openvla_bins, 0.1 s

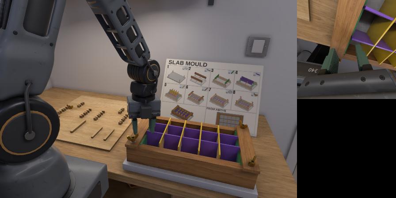R -16 92 640, -1 92 39, 98 -7 19, 42. Base. Camera 463, 1 -92 -39

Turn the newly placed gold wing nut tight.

131 132 119 129 123 126 114 128 128 128
